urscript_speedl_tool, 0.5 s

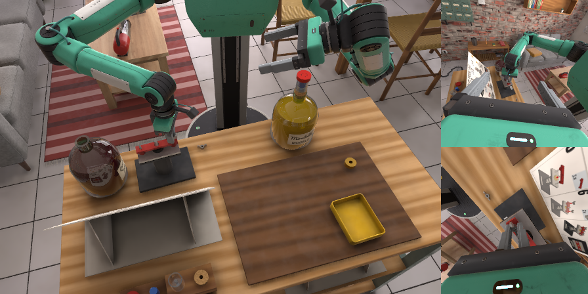R -187 802 632, -1 100 -1, -15 -1 -99, 14. L 89 458 600, -92 36 16, 18 3 98, 110. Base. Camera 975, -3 81 59, 100 4 0

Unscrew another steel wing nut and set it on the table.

speedl(in_tool([0.000, 0.000, 0.000, 0.00, 0.00, -1.73]), a=5) # right
rq_move(159) # right
speedl(in_tool([0.000, 0.000, 0.000, 0.00, 0.00, 0.00]), a=5) # left
rq_move(0) # left
set_base([0.000, 0.000, 0.000])
